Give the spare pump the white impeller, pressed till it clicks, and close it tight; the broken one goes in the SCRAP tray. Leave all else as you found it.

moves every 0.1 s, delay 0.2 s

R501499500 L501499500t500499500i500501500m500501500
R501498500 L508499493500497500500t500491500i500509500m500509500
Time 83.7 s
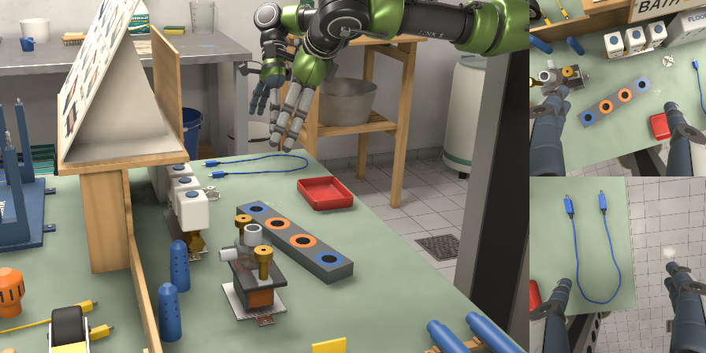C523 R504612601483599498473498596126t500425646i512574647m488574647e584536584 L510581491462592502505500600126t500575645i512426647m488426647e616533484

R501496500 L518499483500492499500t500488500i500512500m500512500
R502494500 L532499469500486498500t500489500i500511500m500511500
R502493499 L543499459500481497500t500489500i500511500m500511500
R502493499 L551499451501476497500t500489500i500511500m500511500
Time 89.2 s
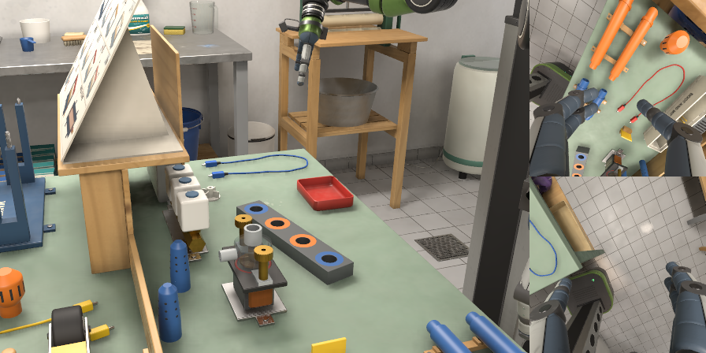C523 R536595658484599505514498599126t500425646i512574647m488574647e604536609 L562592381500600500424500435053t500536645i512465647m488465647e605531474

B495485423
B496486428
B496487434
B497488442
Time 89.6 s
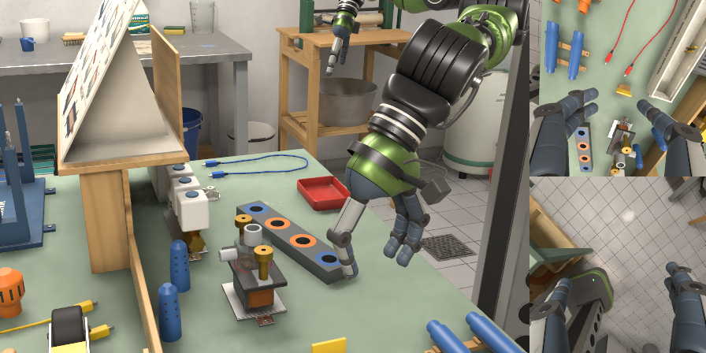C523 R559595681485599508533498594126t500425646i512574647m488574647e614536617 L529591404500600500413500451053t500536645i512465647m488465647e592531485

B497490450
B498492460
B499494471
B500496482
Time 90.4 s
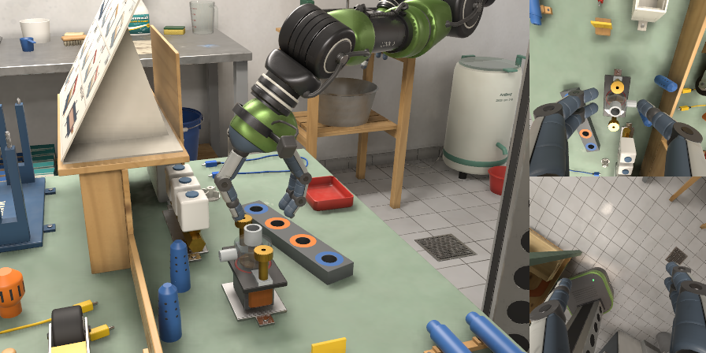C523 R588596699487599511552498585126t500425646i512574647m488574647e630536626 L501591435500600500404500471053t500536645i512465647m488465647e577531502

hold
hold
L501500501t500499500i500501500m500501500
L500510501t500491500i500509500m500509500
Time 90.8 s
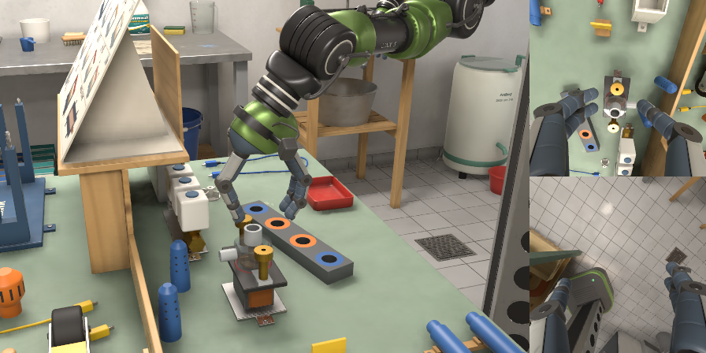C523 R588595699487599511552497585126t500425646i512574647m488574647e630536626 L501592434500600500404500471053t500536645i512465647m488465647e577531502

L500521501t500495499i500504499m500504499
L500531501t500481495i500515497m500515497
L500534501t500495500i500505500m500505500
L500530501t500498501i500503501m500503501
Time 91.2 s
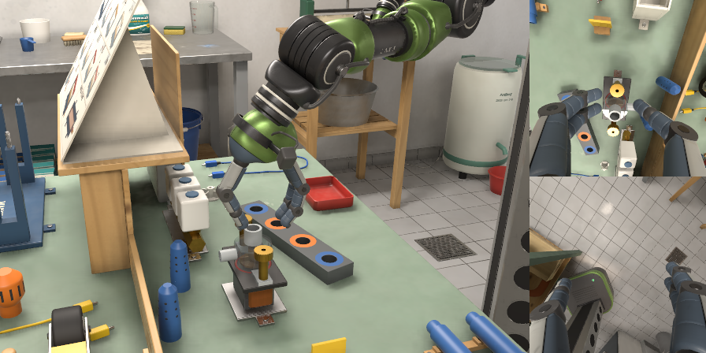C523 R588595699487599511552498585126t500425646i512574647m488574647e630536626 L501598435500600500404500471038t500527644i512472646m488472646e577531502

L501523501t500497500i500503500m500503500
L501513500t500478492i500517495m500517495
L502505500t500495499i500505499m500505499
Lt500507503i500496502m500496502
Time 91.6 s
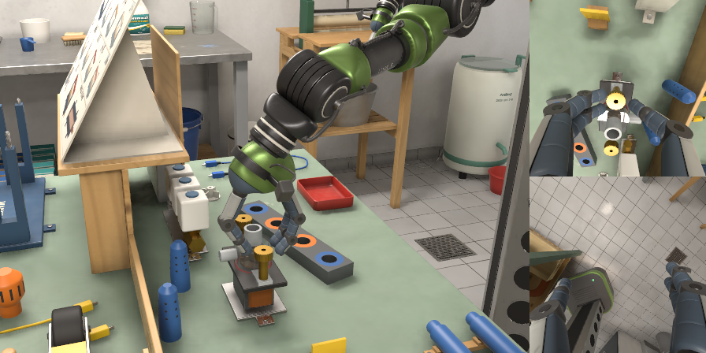C523 R588595699487599511552497585126t500425646i512574647m488574647e630536626 L501607435500600500404500471020t500518643i512480645m488481645e575531500

Lt500509503i500495502m500495502
Lt500508503i500495502m500495502
L501500498t500502500i500498500m500498500
L505501488i500500499m500500499
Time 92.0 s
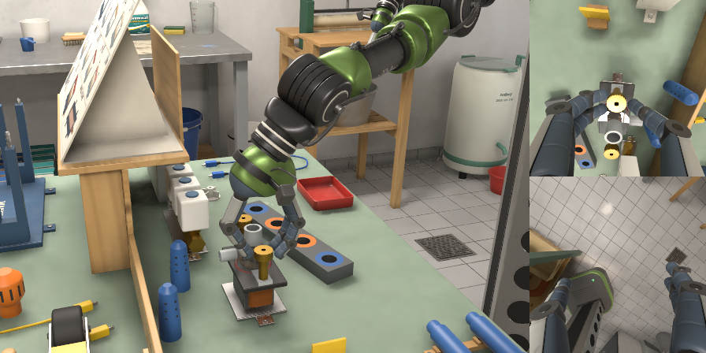C523 R588595699487599511552498585126t500425646i512574647m488574647e630536626 L501607435500600500404500471031t500525646i512477647m488477647e575531500

L507502479i500501500m500501500
L494501483t500499500
L479500497
L477499519
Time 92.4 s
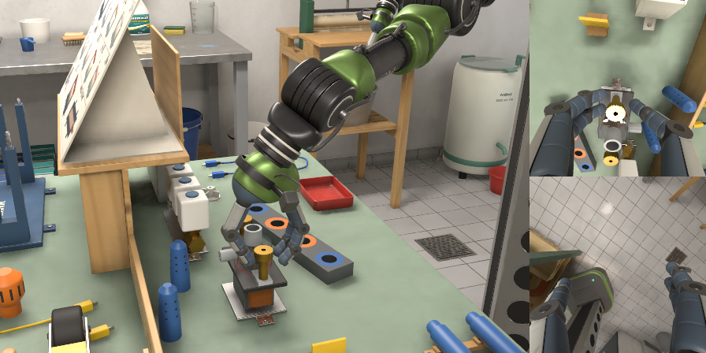C523 R588595699487599511552498585126t500425646i512574647m488574647e630536626 L501608429500600500404500471031t500525645i512477647m488477647e574529497

L487499535m500508498
L508499537m500516497
L525499529i500506498m500516496
L534499503i500509498m500506499
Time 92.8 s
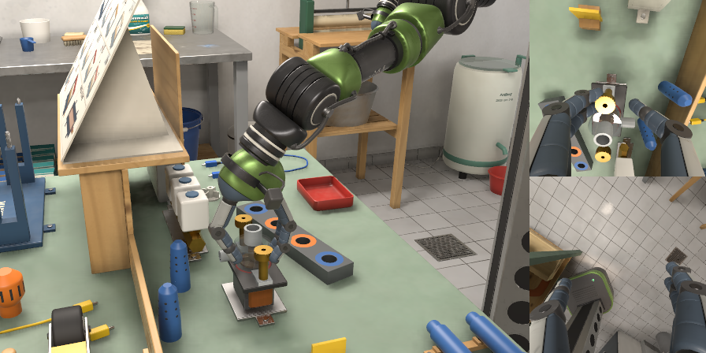C523 R588595698487599511552497585126t500425646i512574647m488574647e630536626 L498608437500600500404500471035t500524645i512470648m488474647e574531501

L532498480i500503499m500502500
L513499464m500498501
L496500458t500492498i500499500
L477501475t500486497m500498500
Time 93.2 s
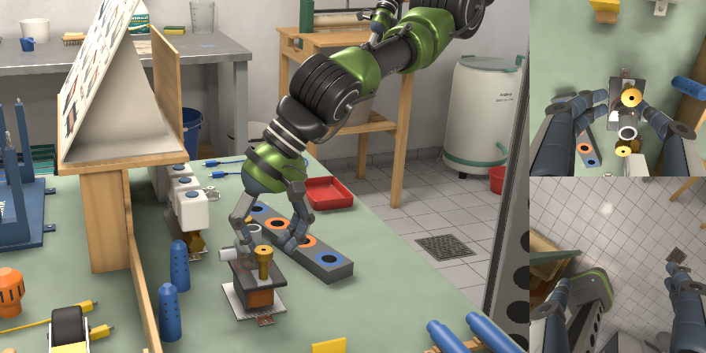C523 R588596700487599511552498585126t500425646i512574647m488574647e630536626 L505608435499600500404499472040t500535647i512478646m488479646e578532503

L465499497t500494499
L471499524t500499500m500499500
L485498540
L507499541m500514498
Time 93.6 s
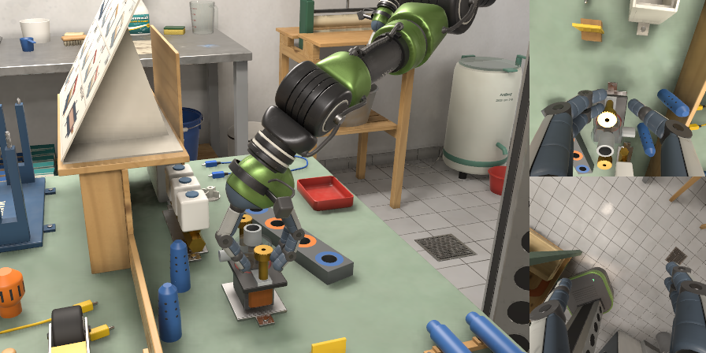C523 R588595698487598511552497585126t500425646i512574647m488574647e630536626 L498608429501600500404501471035t500523645i512477646m488465648e571528495

L525499530i500504499m500515497
L535499502i500509498m500505499
L533499478i500503499m500501500
L513499463i500501500m500498501
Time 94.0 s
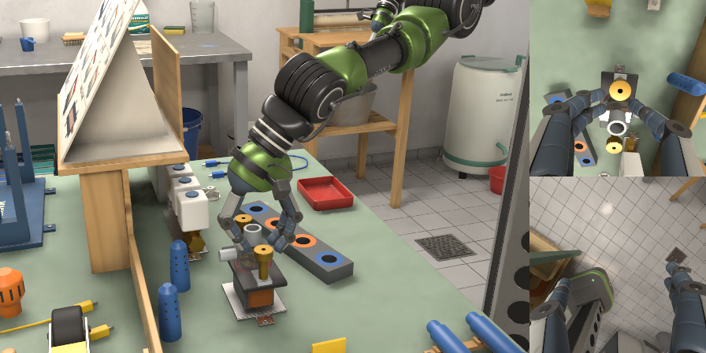C523 R588596699487599511552498585126t500425646i512574647m488574647e630536626 L503608440500600500404500471029t500523645i512476646m488479646e579532505

L496500457
L477501474t500486498
L465499497t500494499
L471499524t500499500
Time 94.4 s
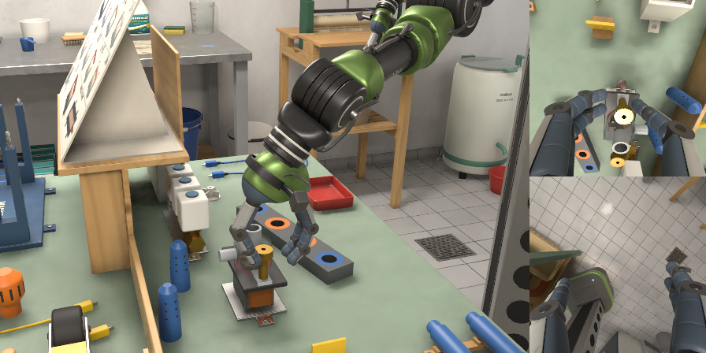C523 R587595699487599511552498585126t500425646i512574647m488574647e630536626 L504608429500600500404500471032t500526646i512477646m488477647e577531499

L486498540
L508499541m500515497
L525499530t500501500m500515497
L534499502i500508499m500505499
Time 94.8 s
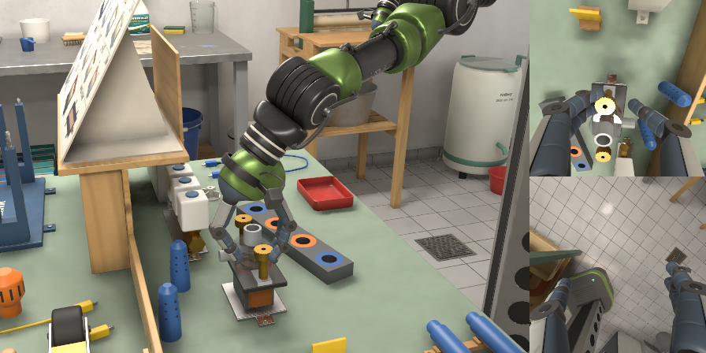C523 R588595698487599511552497585126t500425646i512574647m488574647e630536626 L498608437500600500404500471034t500523645i512470648m488474647e574531501

L532499478m500500501
L513499463i500501500m500498501
L496500457t500493499
L477502474t500486498
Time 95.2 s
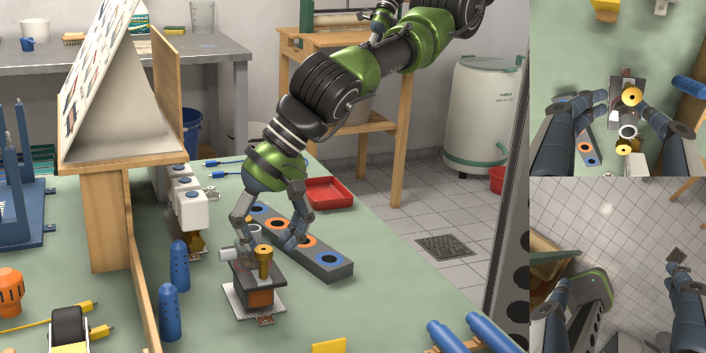C523 R588596700487599511552498585126t500425646i512574647m488574647e630536626 L505607435499600500404499472040t500535647i512478647m488478647e578532503

L465499497t500494499
L471499524t500499500
L486498540m500503499
L508499541m500515497
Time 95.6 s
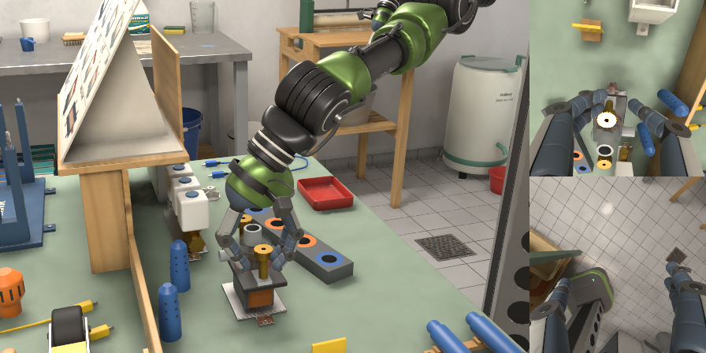C523 R588595698487598511552497585126t500425646i512574647m488574647e630536626 L498608429501600500404501471035t500523645i512478647m488464649e571528495

L526499530t500501500m500516497
L534499503i500508498m500506499
L532499478i500503499m500500501
L513499463i500501500m500498501
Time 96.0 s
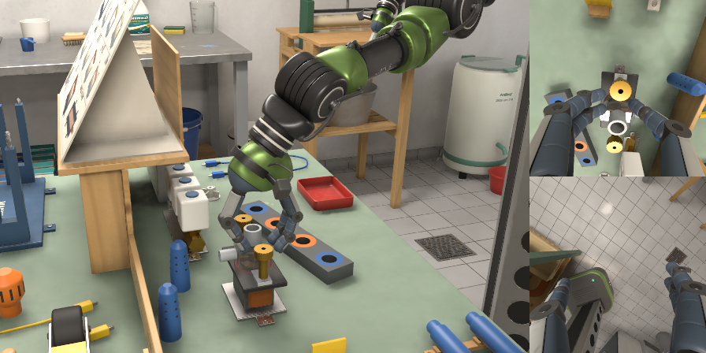C523 R588596699487599511552498585126t500425646i512574647m488574647e630536626 L503608440500600500404500471029t500524646i512477647m488479646e579533505

L496500457
L477501474t500486498m500499500
L465499497t500494499
L474499522t500499500
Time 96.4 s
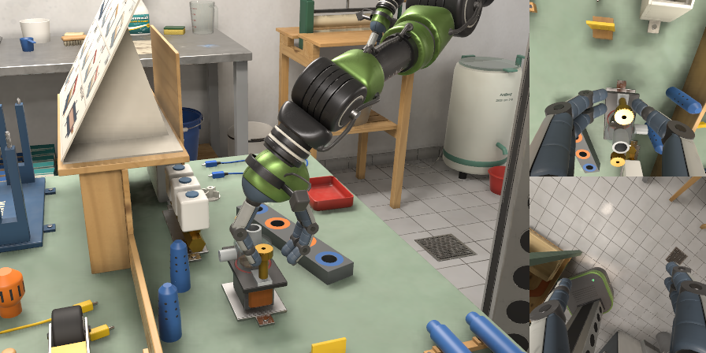C523 R588595699487599511552498585126t500425646i512574647m488574647e630536626 L503608428500600501404500471030t500525646i512477647m488478647e574529497

L490498535
L504499526m500514498
L512499508i500501500m500514497
L512500497i500506499m500506499
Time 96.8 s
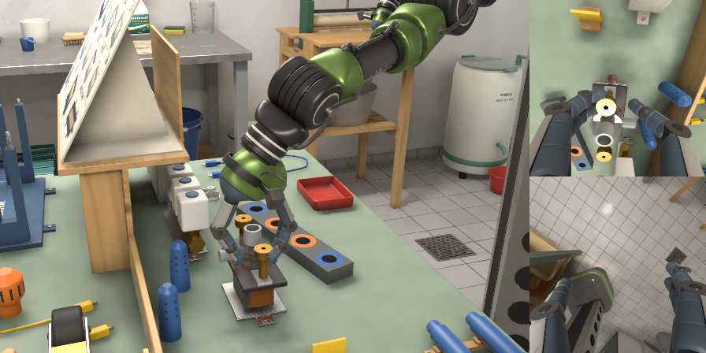C523 R588595698487599511552497585126t500425646i512574647m488574647e630536626 L498607435500600500404500471034t500524646i512472648m488474647e574530500

L508500495i500505499m500501500
Li500502499m500498500
Lm500498500
Li500499500
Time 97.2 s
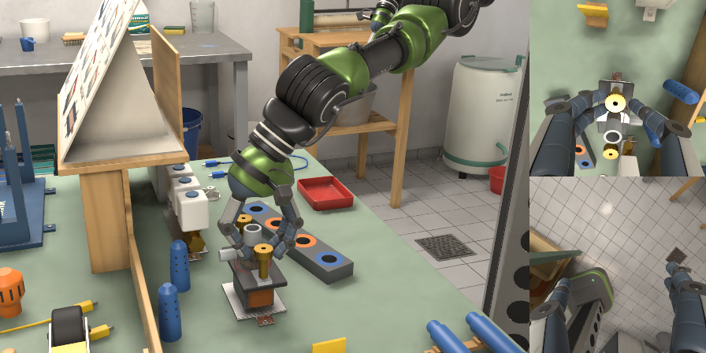C523 R588595699487599511552497585126t500425646i512574647m488574647e630536626 L500608435500600500404500471028t500524646i512478647m488479646e575531500

hold
hold
hold
hold
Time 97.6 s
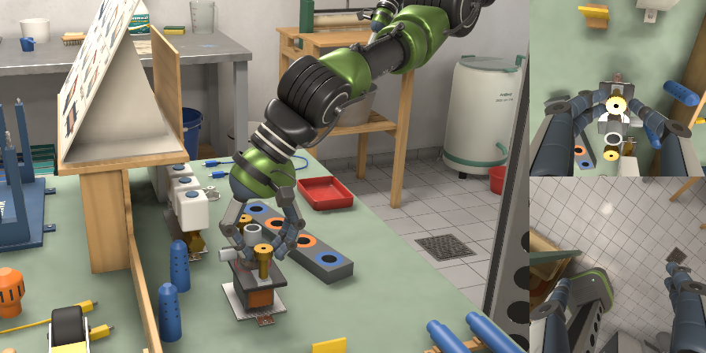C523 R588595699487599511552497585126t500425646i512574647m488574647e630536626 L501608435500600500404500471029t500524646i512477646m488477646e575531500

hold
L507498488
L508498479
L495497482
L478498497
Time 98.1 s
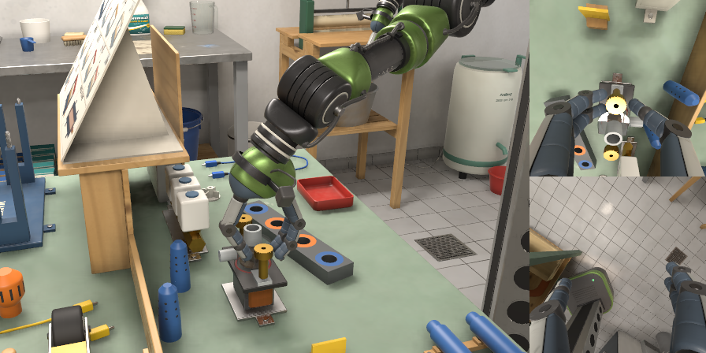C523 R588595699487599511552497585126t500425646i512574647m488574647e630536626 L502608433500600500404500471029t500524646i512477646m488477646e575530499

L477499519
L487499535m500507499
L509499537m500516498
L525499529i500506499m500515497
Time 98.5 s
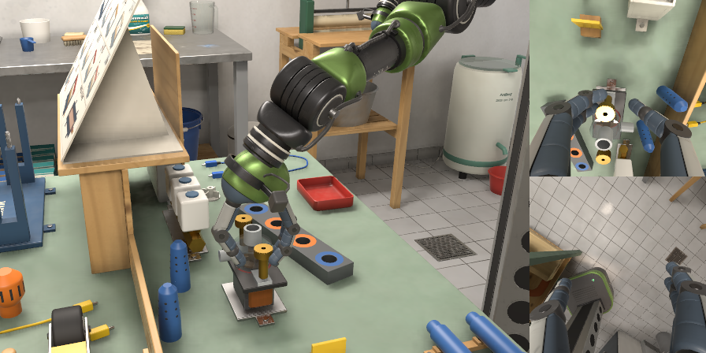C523 R588595698487599511552497585126t500425646i512574647m488574647e630536626 L498607431500600500404501471036t500524646i512477646m488464648e571529496

L535499503i500509498m500505499
L532499479i500503499m500499500
L513499464i500501500
L495500457
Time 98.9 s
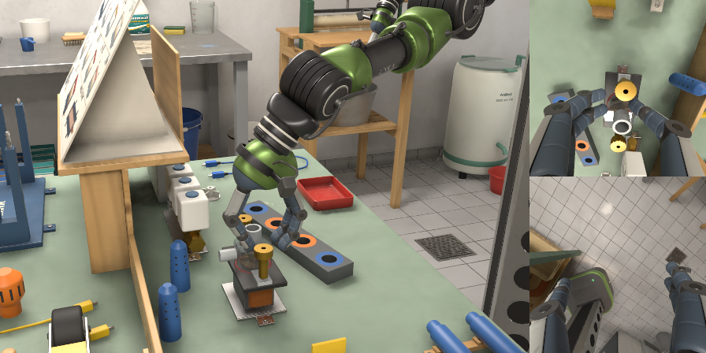C523 R588596699487599511552498585126t500425646i512574647m488574647e630536626 L504607440500600501404500471031t500527646i512477646m488480646e580533505

L477502474t500486497
L465500497
L471499523t500498499
L486498540t500501501
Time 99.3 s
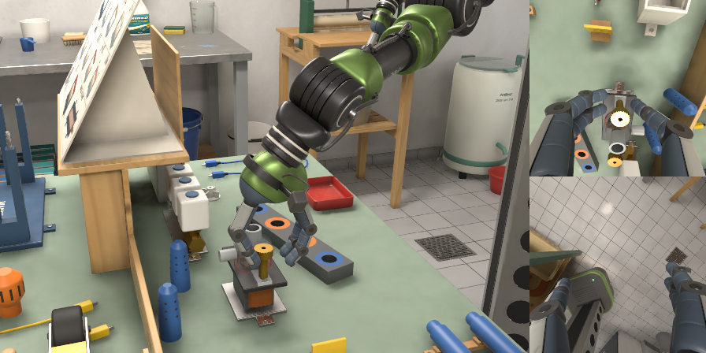C523 R588595698487599511552497585126t500425646i512574647m488574647e630536626 L501607428500600501404500471029t500524645i512477646m488477646e572529496

L508499541m500514498
L526499530m500515498
L534499502i500508498m500505499
L532499478i500502500m500501500
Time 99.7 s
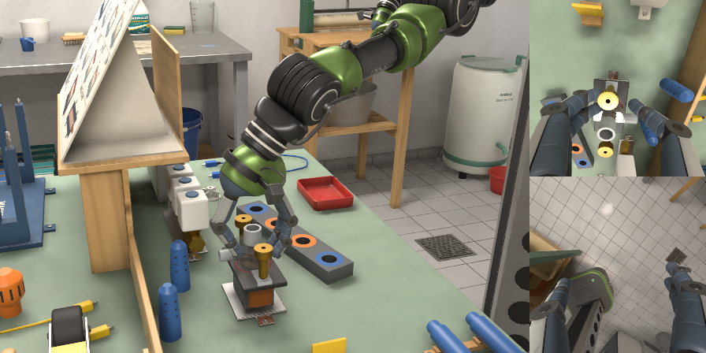C523 R588595699487599511552497585126t500425646i512574647m488574647e630536626 L499607439500600500404500471032t500524646i512474647m488476647e577532504

L513499463m500498501
L496500457t500493498m500498500
L480502477t500486497m500499500
L471500500
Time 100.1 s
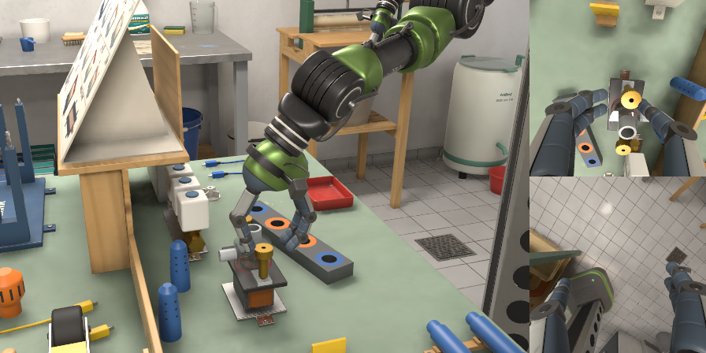C523 R587596700487599511552498585126t500425646i512574647m488574647e630536626 L505607433500600500404500471038t500533647i512477647m488478647e577531500

L483500517t500499500
L500499522
L507500517m500508499
L506500508m500507499
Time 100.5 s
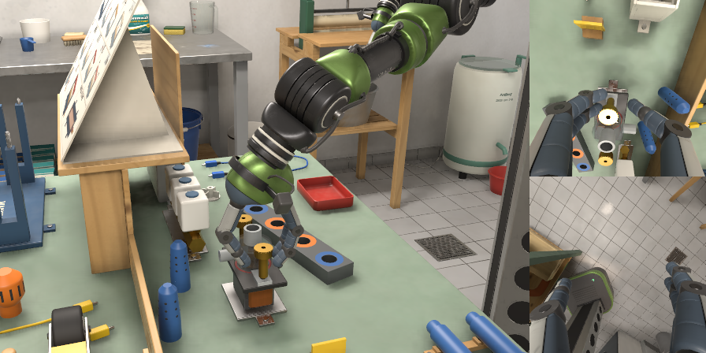C523 R588595698487598511552497585126t500425646i512574647m488574647e630536626 L500607431500600501404500471032t500523645i512477647m488470648e574530498

Lt500501500m500502500
hold
hold
hold
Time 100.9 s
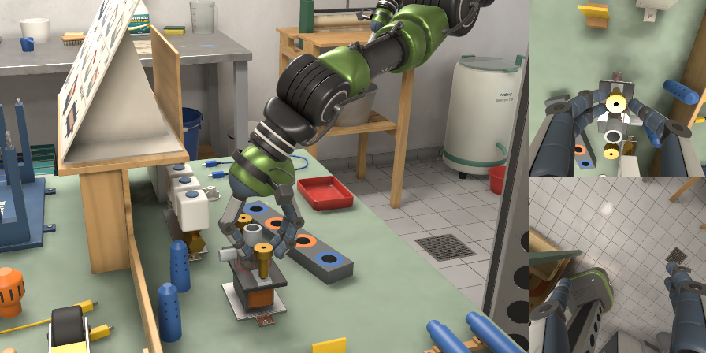C523 R588596699487599511552498585126t500425646i512574647m488574647e630536626 L501607435500600500404500471029t500524645i512477647m488478647e575531500

hold
L501494502500517501500
L502490502500534502500
L502488501500546502500
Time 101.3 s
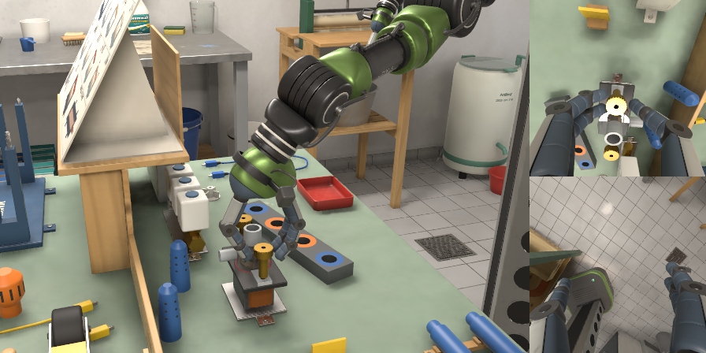C523 R588595699487599511552497585126t500425646i512574647m488574647e630536626 L501608435500600500404500471030t500524645i512477647m488478647e575531500

L501490500500549502500
L500494499500550501500
L500497500500550500500
L501498500500550500500
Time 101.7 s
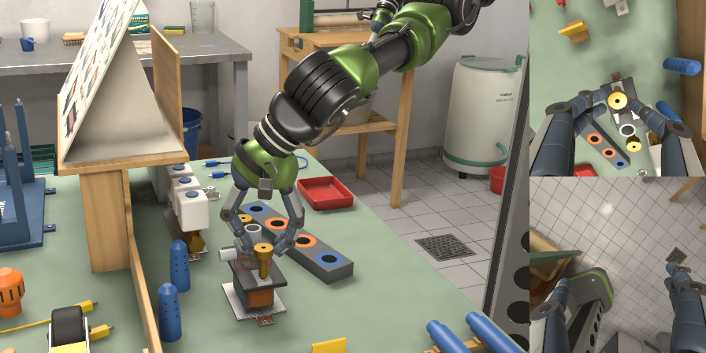C523 R588595699487599511552498585126t500425646i512574647m488574647e630536626 L501605435499600500401499517030t500524645i512477647m488478647e574529496

L501499501501550500500
L501501500501550500500
L501504501501549500500
L502506501500548500500
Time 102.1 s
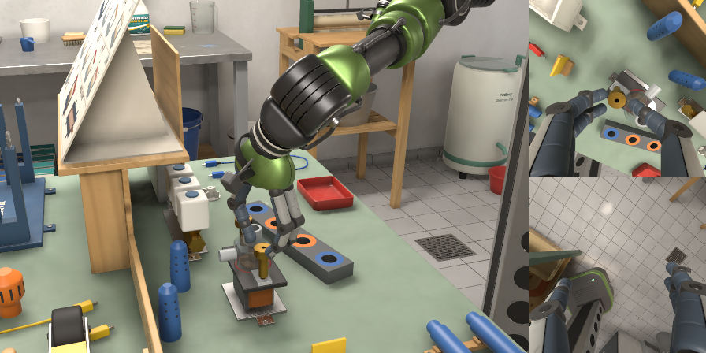C523 R588595699487599511552497585126t500425646i512574647m488574647e630536626 L501604435499600501435499576030t500524645i512477647m488478647e564521483

L502507501500546500500
L501505501500533500500
L501501501
L502500501500505500500
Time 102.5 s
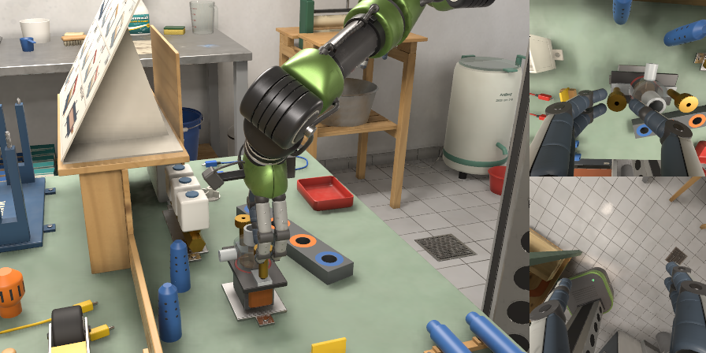C523 R588595699487599511552497585126t500425646i512574647m488574647e630536626 L501607435500600501481499598030t500524645i512477647m488478647e556512475

hold
hold
L501498501t500497500i500504500m500504500
L501499502t500495500i500506500m500505500
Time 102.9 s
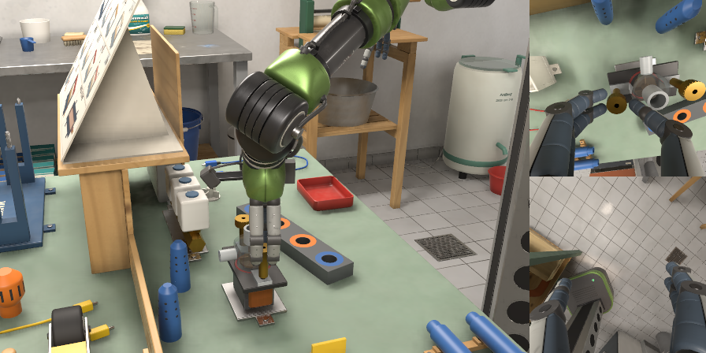C523 R588595699487599511552497585126t500425646i512574647m488574647e630536626 L501607435500600502497498600030t500524645i512477647m488478647e551507472

Li500506500m500505500
L501499502t500495500i500506500m500505500
Lt500495500i500501499m500501500
L501499501500497500500t500499500i500503499m500502499
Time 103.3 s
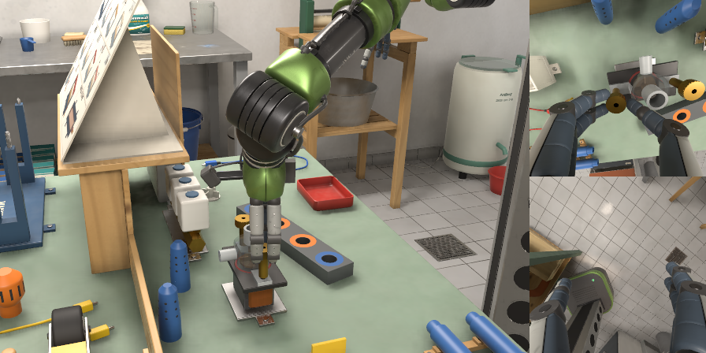C523 R588595699487599511552497585126t500425646i512574647m488574647e630536626 L501607435500600501496499600021t500520645i512481647m488482647e552508473

L500499501500478500500t500493497i500508497m500507497
L500499500500456500500t500487494i500515495m500513495
L501498501500441500500t500482492i500517494m500517494
L501497500500436501500i500515494m500516494
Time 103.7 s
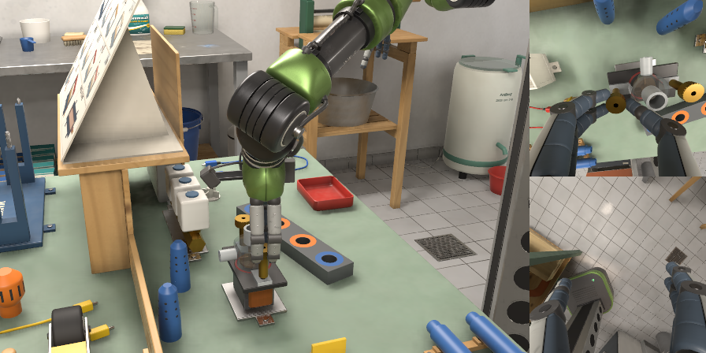C523 R587595699487599511552497585126t500425646i512574647m488574647e630536626 L501607435500600501482499598018t500518645i512483647m488482647e556513476

L500497500500435501500
L500497500500434501500
L500497500500434501500
L501496500499435501500
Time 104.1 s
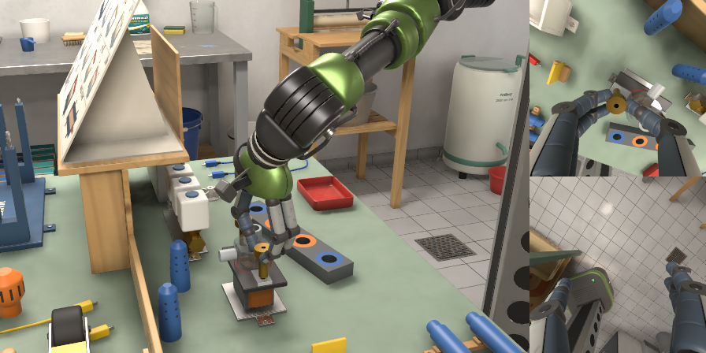C523 R588595699487599511552497585126t500425646i512574647m488574647e630536626 L501607435500600501418499558017t500517645i512484646m488483646e569525489

L501496500499439501500
L501496500499442501500
L501496499499456501500
L500498500499475501500
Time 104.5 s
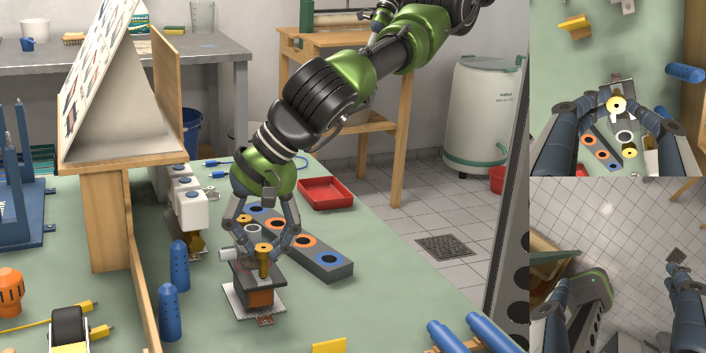C523 R587595699487599511552497585126t500425646i512574647m488574647e630536626 L501607435499600501401499484017t500517645i512484646m488484646e576531500

hold
hold
hold
L501499500
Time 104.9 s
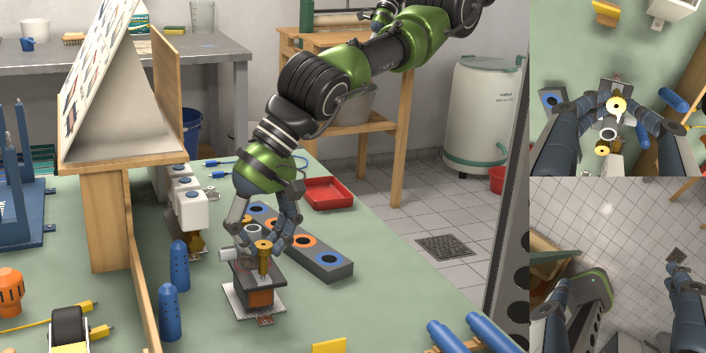C523 R588595699487599511552498585126t500425646i512574647m488574647e630536626 L501606435498600500411498455017t500517645i512484646m488484646e577532503

hold
hold
L501498499
hold
hold
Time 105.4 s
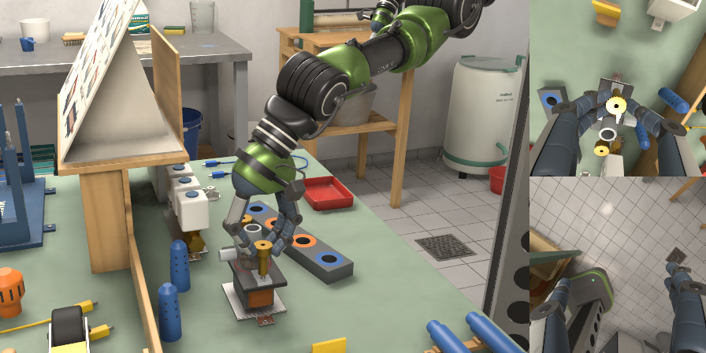C523 R588595699487599511552497585126t500425646i512574647m488574647e630536626 L501606435498600500411498455017t500517645i512484646m488484646e577532503

hold
L501499500
hold
L502497499
L506490496500501500500
L513488491500505500500
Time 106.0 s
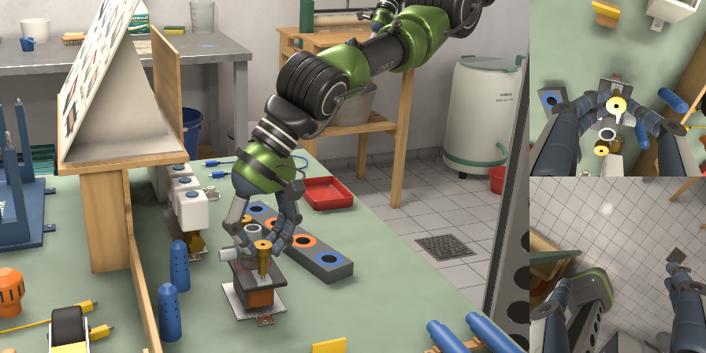C523 R588595699487599511552497585126t500425646i512574647m488574647e630536626 L501606434498600500411498455017t500517645i512484646m488484646e577531502

L526500481500512500500
L536519474501519500500
L533540475501522500500
L523550482501522500500
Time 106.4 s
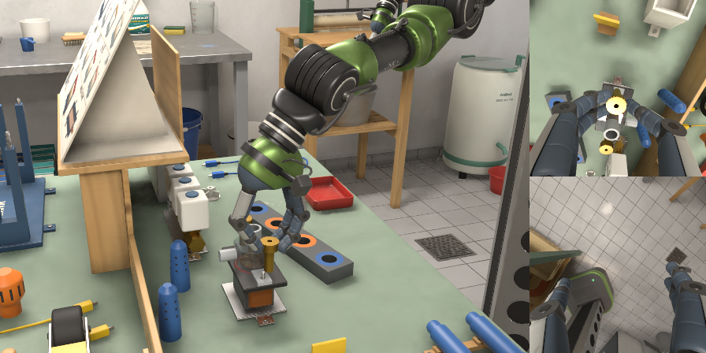C523 R588595699487599511552498585126t500425646i512574647m488574647e630536626 L506605430498600500407498463017t500517645i512484646m488484646e578531500

L512549491501516500500
L505538496500510500500
L502523499
L501512501
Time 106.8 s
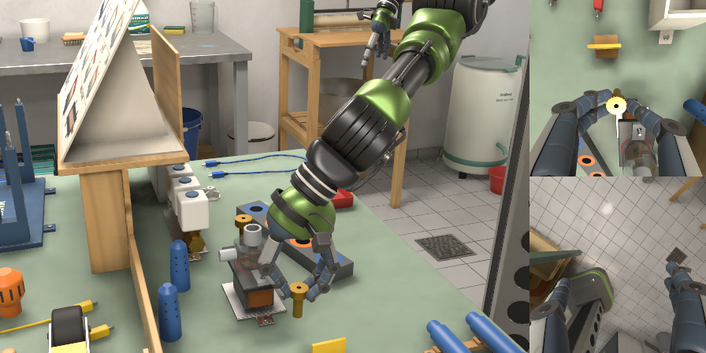C523 R588595699487599511552497585126t500425646i512574647m488574647e630536626 L513622424499600502401499485017t500517645i512484646m488484646e574527489

hold
hold
hold
hold
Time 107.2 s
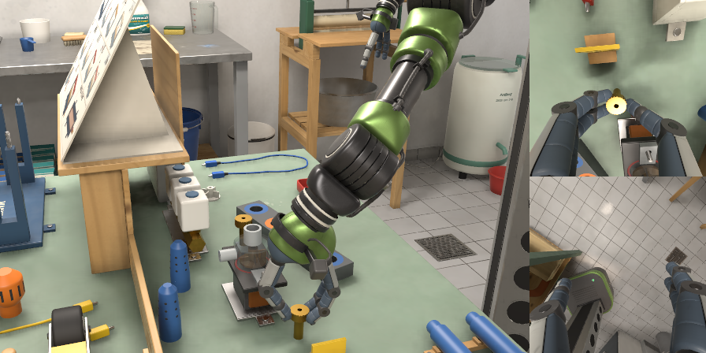C523 R588595699487599511552497585126t500425646i512574647m488574647e630536626 L513626424499600502401499488017t500517645i512484646m488484646e572525486

hold
hold
hold
L501500501
hold
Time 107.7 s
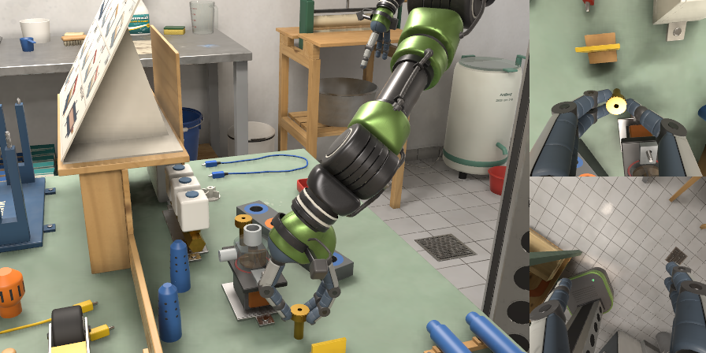C523 R588595699487599511552497585126t500425646i512574647m488574647e630536626 L514626424499600502401499488017t500517645i512484646m488484646e572525486

hold
Li500513496m500514495
L502500501t500492497i500506498m500507498
Lt500501500i500499500m500500501
Lt500502500i500499500m500499500
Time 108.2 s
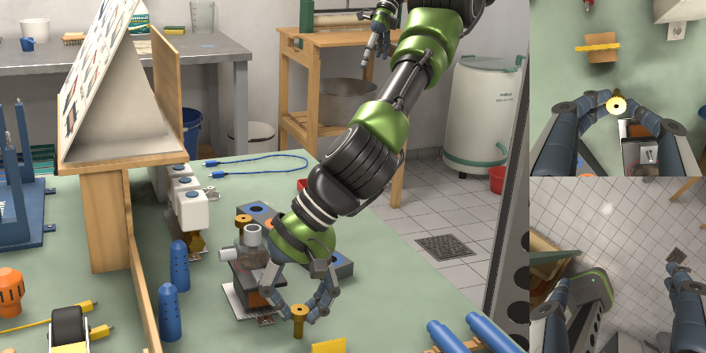C523 R588595699487599511552497585126t500425646i512574647m488574647e630536626 L513626424499600501401499488017t500517645i512483647m488483646e572525486

L502500501t500502500i500497500m500497500
Lt500503500i500496500m500496499
L501498501t500503500
L501487500
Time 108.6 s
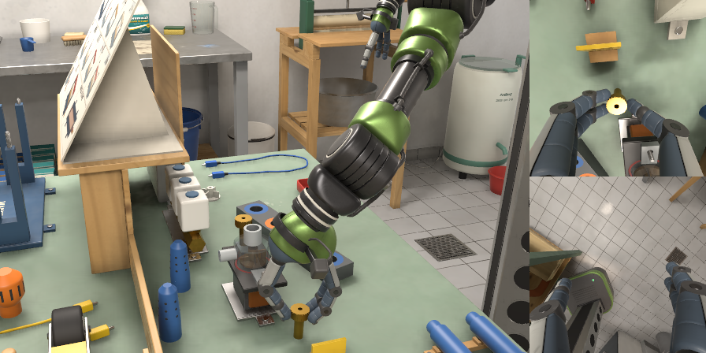C523 R588595699487599511552497585126t500425646i512574647m488574647e630536626 L514627424499600502401499488023t500521645i512480647m488481647e573525487

L500474501500499500500
L499458504500498500500i500499500m500499500
L496449509500496500500i500499500
L490447519499495500500i500499500
